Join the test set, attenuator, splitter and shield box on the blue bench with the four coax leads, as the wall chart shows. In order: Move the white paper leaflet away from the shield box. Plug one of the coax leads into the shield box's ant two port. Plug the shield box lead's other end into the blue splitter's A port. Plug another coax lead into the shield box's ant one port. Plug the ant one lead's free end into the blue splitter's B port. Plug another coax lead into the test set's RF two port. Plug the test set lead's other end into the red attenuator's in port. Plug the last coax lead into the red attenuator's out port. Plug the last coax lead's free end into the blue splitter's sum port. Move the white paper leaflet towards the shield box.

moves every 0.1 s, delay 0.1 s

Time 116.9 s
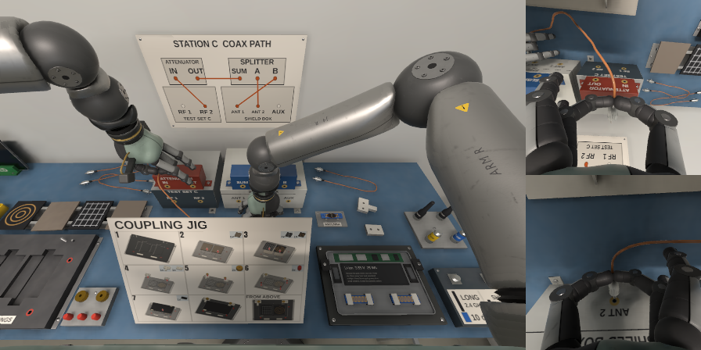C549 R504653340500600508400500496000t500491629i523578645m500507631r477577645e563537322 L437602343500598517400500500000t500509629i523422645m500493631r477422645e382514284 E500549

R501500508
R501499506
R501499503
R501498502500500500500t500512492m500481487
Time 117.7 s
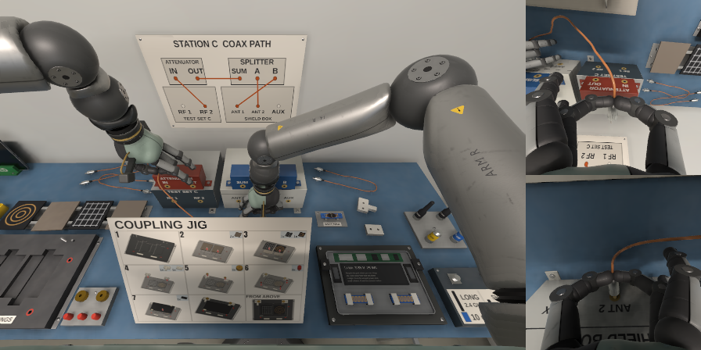C549 R504654344500600505400501495000t500491629i523578645m500507631r477577645e562538323 L437602343500598517400500500000t500509629i523422645m500493631r477422645e382514284 E500549

R500494504504501501500t500521482m500468469
R500492505505501500500
R500490507505501500500t500522482
R499491509
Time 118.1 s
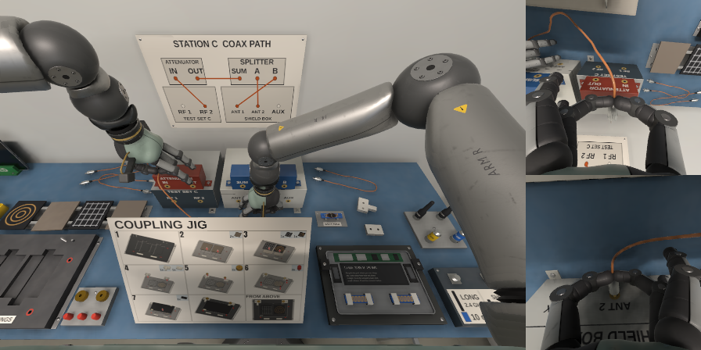C549 R504653344500600509400500496000t500491630i523578645m500507632r477577645e563537323 L437601343500598517400500500000t500509629i523422645m500493631r477422645e382514284 E500549

R500492511
R500493513503500501500e497494499
R500494512
hold
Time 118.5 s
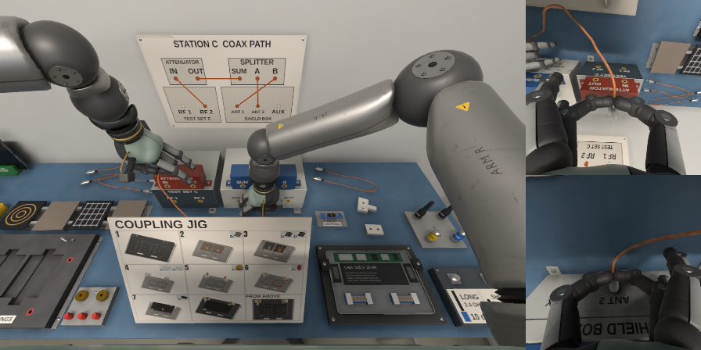C549 R504652345500599510400500496000t500491630i523578645m500507632r477577645e563536323 L437602344500598517400500500000t500509629i523422645m500493631r477422645e382514285 E500549

hold
hold
Rt500523480m500466467
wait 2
R501495505
R501496502
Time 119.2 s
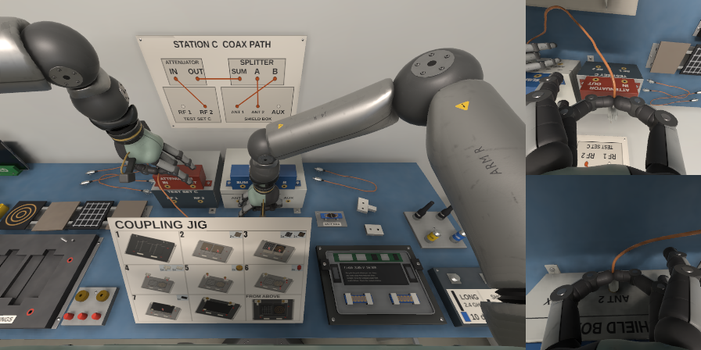C549 R504652346500599510400500495000t500491631i523578645m500507633r477577645e562536323 L437602344500598517400500500000t500509629i523422645m500493631r477422645e382514285 E500549

R500497499
R500498497
R501498496
hold
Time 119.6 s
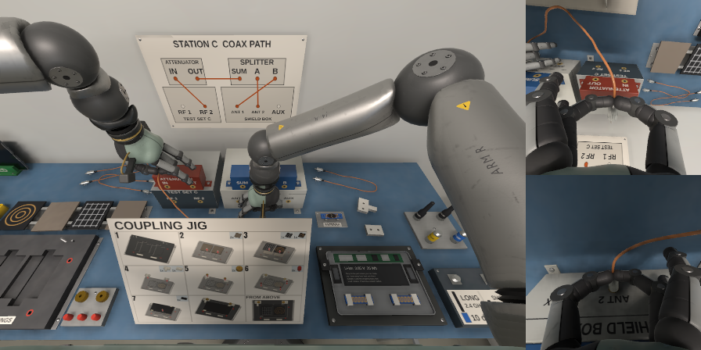C549 R504652345499599512400500496000t500491631i523578645m500507633r477577645e563536322 L437602343500599517400500500000t500509629i523422645m500493631r477422645e382514284 E500549

hold
Rt500523480r500501500
R500498496t500516486i500507497m500475477r500507497
Rt500501495i500517491m500494492r500517491
R500498495t500490498i500515491m500510497r500522486
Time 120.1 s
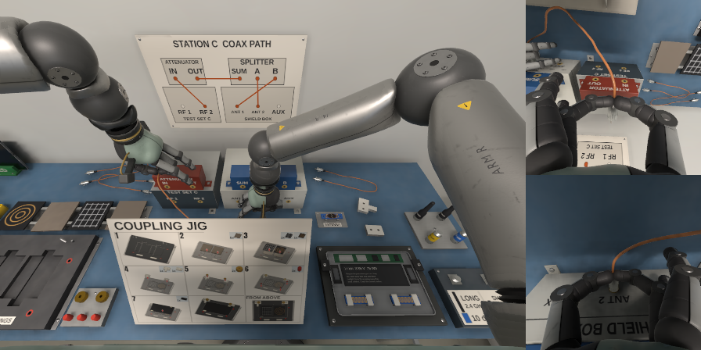C549 R504652345499599512400500496000t500491631i523579645m500507633r477579644e563535322 L437602343500598517400500500000t500509629i523422645m500493631r477422645e382514283 E500549

Rt500488499i500513491m500513498r500518487
R501494495t500488500i500510493m500515500r500510492
R502477494500499500500t500494500i500510492m500507501r500505496
R502459493500496500500t500498500
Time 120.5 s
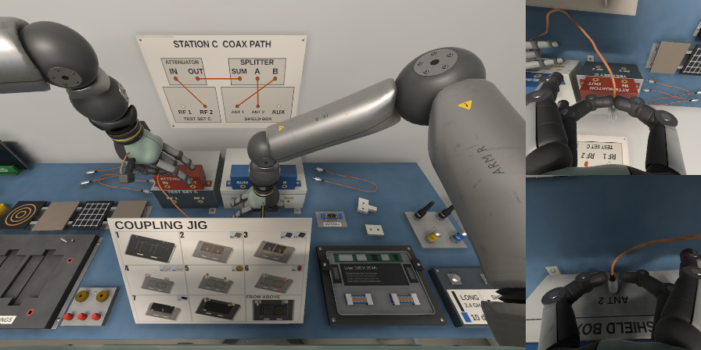C549 R504650344499599512400500496022t500480629i523598633m500519630r477601630e564533322 L437602343500598517400500500000t500509629i523422645m500493631r477422645e382514284 E500549

R501445495500490500500e510463489
R502439497500484500500e513458485 L504500498
R509443502500481500500e519462483 L517506497
R519452507500478500500e527469483 L533513497499500500500
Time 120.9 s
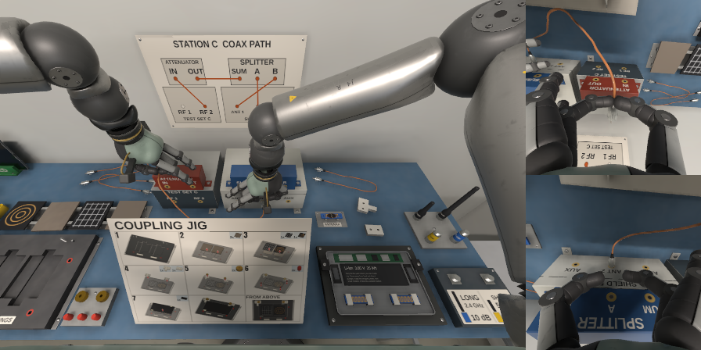C549 R504630342497599512402500482023t500479629i523602629m500520630r477603629e569520317 L437602343500598517400500500000t500509629i523422645m500493631r477422645e383514284 E500549

R534467515500475501500e535480484 L546519497
R547481522500474501500e540489485 L551521497499501500500
R554491524500474501500e539496486 L551522497498501500500
R556496525500474501500e539505489 L551521496
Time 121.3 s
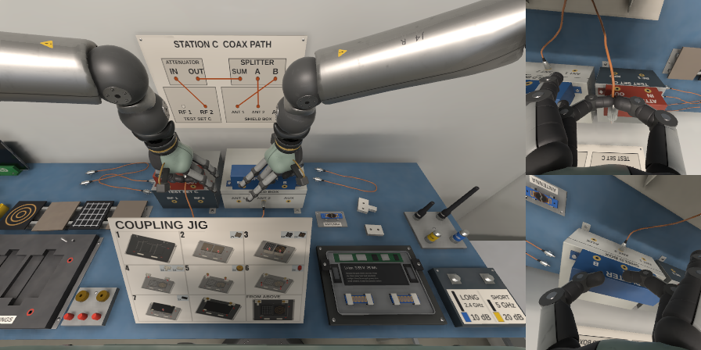C549 R517615349492599511415499448023t500479629i523603629m500520630r477603629e584510310 L455610342500599516400500501000t500509629i523422645m500493631r477422645e395513297 E500549

R557499526500474500500e538515492 L550522495499501500500
R558500526500473500500e535521494 L551522495499501500500
R556500525500474500500e528521496 L551522496499501500500
R551500523500477500500e519518498 L550521496499501499500
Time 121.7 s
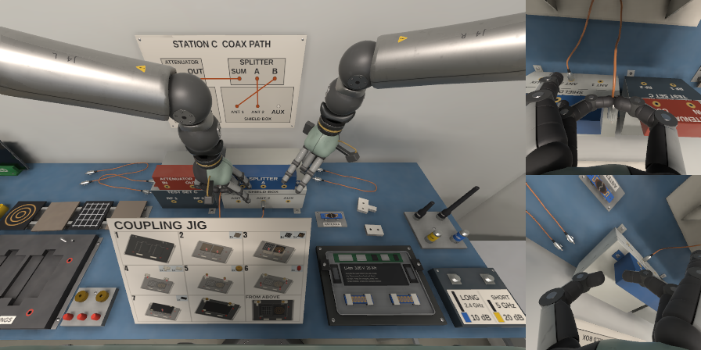C549 R541614360488599506441497419023t500479629i523603629m500520630r477603629e600515305 L476620341500599513400499502000t500509629i523422645m500493631r477422645e414516310 E500549

R541499518501481500500e511514500 L546520496499501499500
R529499513501486500500 L540518496499501499500
R515499506501492499500 L533514497
R504499501500497499500 L525511497499500500500
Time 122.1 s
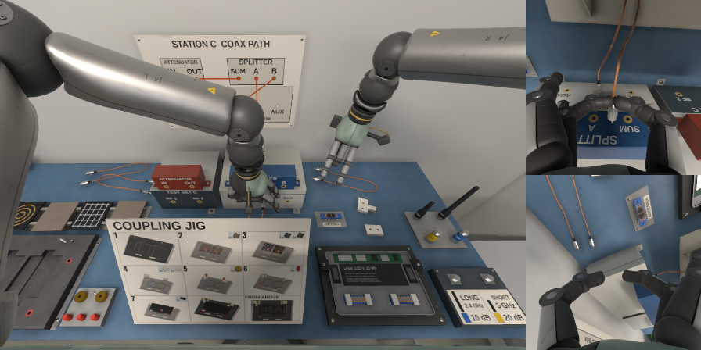C549 R559614368485599502466497406023t500479629i523603629m500520630r477603629e606520304 L497629339500599511400500503000t500509629i523422645m500493631r477422645e432522317 E500549

L513506498
hold
L499499499501500499500
hold
